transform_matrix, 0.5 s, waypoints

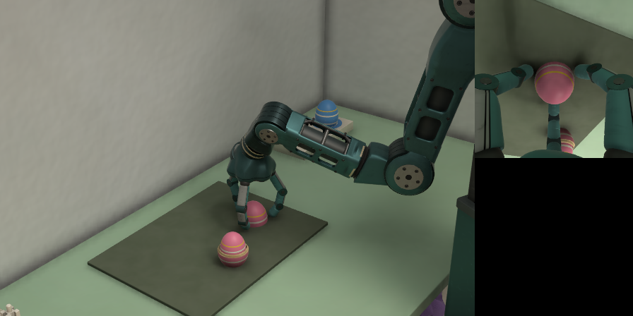R 353 275 26, 0 0 -100, -97 -23 0, 66, tips 0 -41 153, 36 21 153, -36 21 153. Base. Camera -865 879 869, 80 -38 -46, -44 -90 -3
matrix: 0.226 -0.974 -0.003 0.353 -0.974 -0.226 0.000 0.275 0.000 0.003 -1.000 0.026; gripper: 0.066; thumb: 0.000 -0.041 0.153; index: 0.036 0.021 0.153; middle: -0.036 0.021 0.153
base: 0.000 0.000 0.000

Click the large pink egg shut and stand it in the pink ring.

gripper: 0.050; thumb: 0.000 -0.032 0.153; index: 0.029 0.016 0.153; middle: -0.027 0.016 0.153
